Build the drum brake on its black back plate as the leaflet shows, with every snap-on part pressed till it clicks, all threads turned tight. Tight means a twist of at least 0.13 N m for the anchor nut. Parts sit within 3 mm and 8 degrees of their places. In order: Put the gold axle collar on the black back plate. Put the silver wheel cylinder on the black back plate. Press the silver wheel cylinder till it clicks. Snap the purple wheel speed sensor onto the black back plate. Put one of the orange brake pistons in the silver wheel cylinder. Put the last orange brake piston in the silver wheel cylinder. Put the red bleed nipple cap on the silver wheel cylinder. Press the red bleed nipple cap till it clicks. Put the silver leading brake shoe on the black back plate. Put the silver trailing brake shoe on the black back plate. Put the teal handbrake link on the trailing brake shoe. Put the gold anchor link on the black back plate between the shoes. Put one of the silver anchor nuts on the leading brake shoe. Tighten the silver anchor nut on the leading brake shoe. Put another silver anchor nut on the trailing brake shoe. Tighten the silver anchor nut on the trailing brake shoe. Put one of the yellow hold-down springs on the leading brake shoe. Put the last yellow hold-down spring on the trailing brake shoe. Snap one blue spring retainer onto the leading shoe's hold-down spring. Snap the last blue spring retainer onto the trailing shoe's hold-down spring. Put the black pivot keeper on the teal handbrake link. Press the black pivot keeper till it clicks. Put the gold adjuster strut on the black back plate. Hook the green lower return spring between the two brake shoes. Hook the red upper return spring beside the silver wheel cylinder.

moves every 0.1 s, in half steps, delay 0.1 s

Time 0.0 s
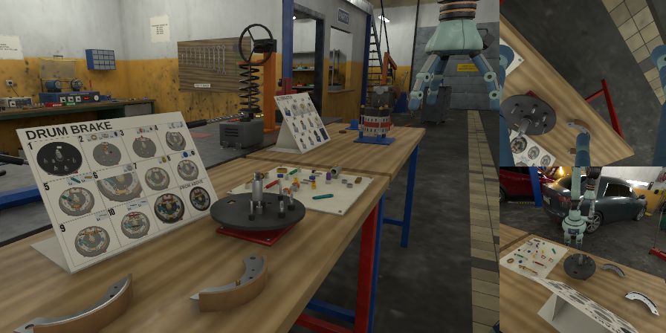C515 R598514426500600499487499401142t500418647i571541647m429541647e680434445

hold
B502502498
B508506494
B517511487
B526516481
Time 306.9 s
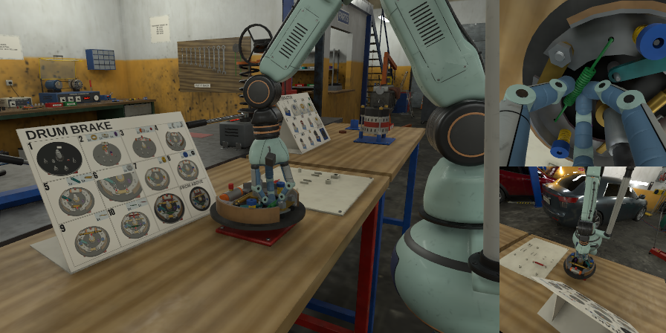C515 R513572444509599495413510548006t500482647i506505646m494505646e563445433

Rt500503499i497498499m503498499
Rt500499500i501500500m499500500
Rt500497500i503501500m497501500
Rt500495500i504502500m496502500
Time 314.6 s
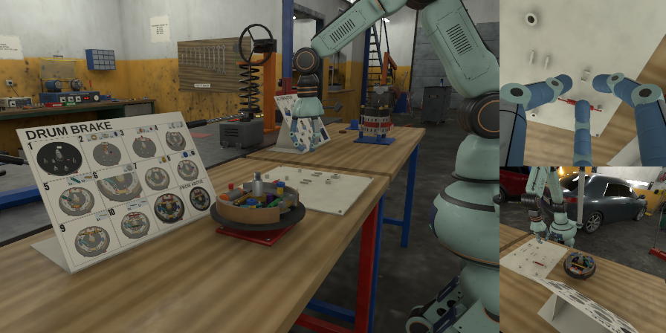C515 R542555514505600497449500414026t500479647i518510647m482510647e610448501

R456526503499420504500
R455528502499418504500
R455528502499418504500
R455528502499420504500
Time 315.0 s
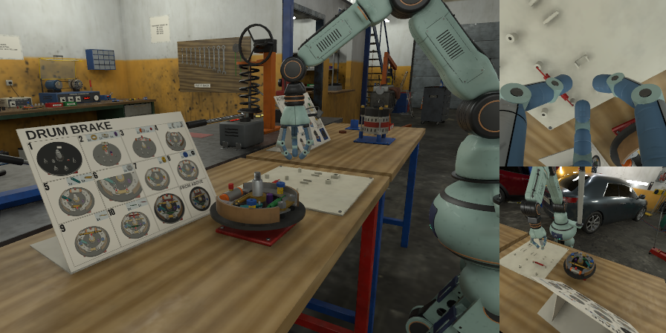C515 R532561514503600498509498400026t500479647i518510647m482510647e601454502

R456530503499422504500
R461530504500428503500
R467526502500440503500
R473522501500452503500
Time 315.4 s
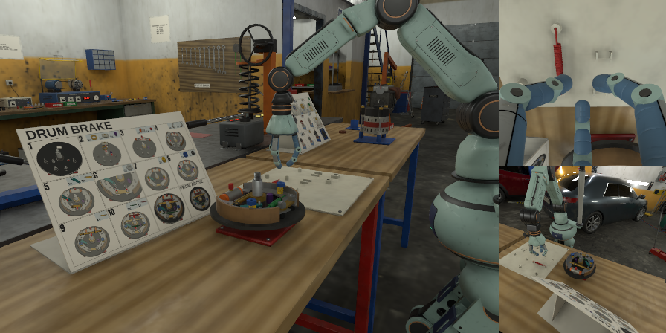C515 R523567515502600499556498417026t500479647i518510647m482510647e595460502

R479522501500460503500
R480526502502464501500
R482530503502468501500
R489536501500478503500
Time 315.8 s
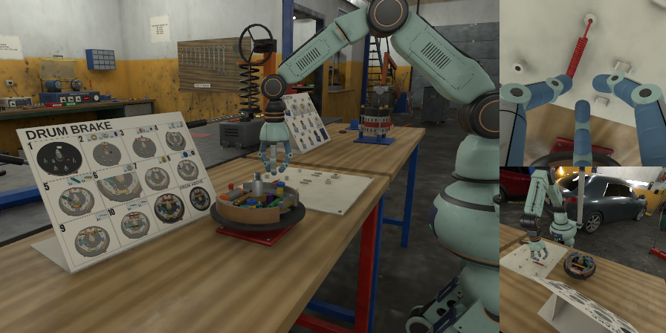C515 R517573515501600500582499443026t500479647i518510647m482510647e589466503

R494534501499490502500
R498522499500496500500
R500508500
hold
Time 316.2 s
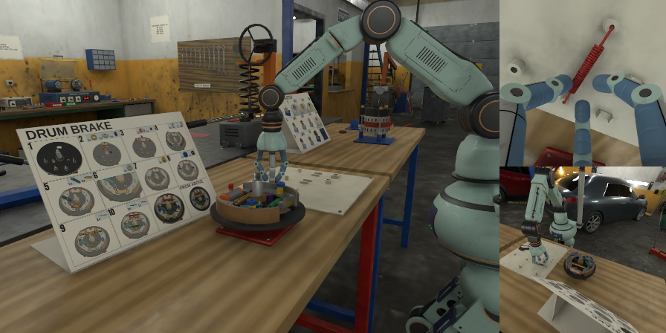C515 R516579515500600500587500450026t500479647i518510647m482510647e587468503

hold
R497508500
R497518500
R497520500499498502500
